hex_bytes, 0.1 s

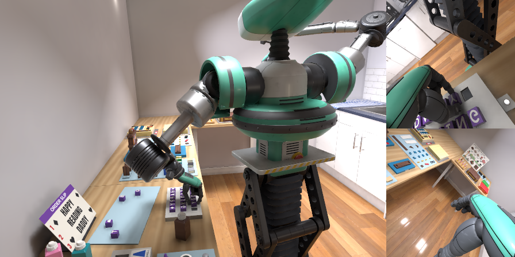R 381 79 1284, 0 100 0, -30 0 95, 96, tips 15 -12 123, 21 106 124, 4 106 125, -13 107 122, -28 104 102. L -26 568 934, 1 100 0, -100 1 -4, 11, tips 15 -28 124, 16 -64 125, 6 -44 64, -10 -42 57, -22 -41 52. Base. Camera 606, -1 25 97, 100 5 0

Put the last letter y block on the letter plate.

8008008008008008000008008008008008008008008008008008008008008008007FC8027EC800800800E8680181080C8007F280D8007FC7ED8027E77E18027F77F2800800800
